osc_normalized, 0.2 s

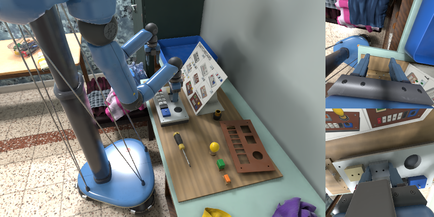R 404 26 864, 0 0 -100, -1 -100 0, 48. L 348 338 919, 0 0 -100, 100 -1 0, 55. Base. Camera 111 -872 1681, 18 70 -69, 97 -24 0

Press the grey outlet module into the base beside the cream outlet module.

[0.001, -0.005, -0.038, 0.000, 0.000, 0.000, 0.20, 0.000, 0.000, 0.000, 0.000, 0.000, 0.000, -0.17, 0.000, 0.000, 0.000]
